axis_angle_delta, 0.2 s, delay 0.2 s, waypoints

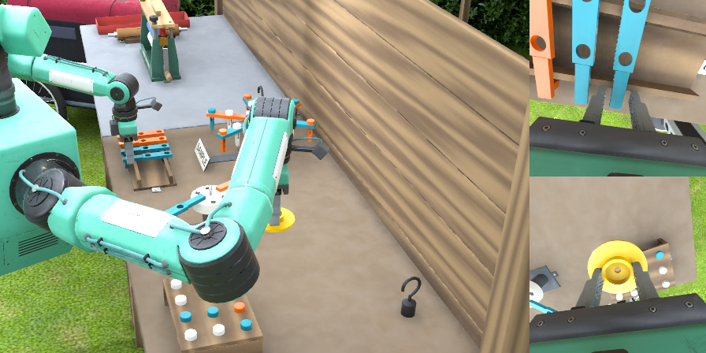R 439 -393 259, 1 0 -100, -50 -87 -1, 42. L 482 356 48, 0 0 -100, -34 -94 0, 34. Base. Camera -304 -1392 1038, 51 71 -49, 81 -58 1

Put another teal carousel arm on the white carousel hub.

right position: 0.0 -0.1 0.0; rotation: -0.97 0.12 -0.22 0.4; gripper: 3.2
left position: 0.1 0.0 0.0; gripper: 0.0
base: 0.0 0.0 0.0
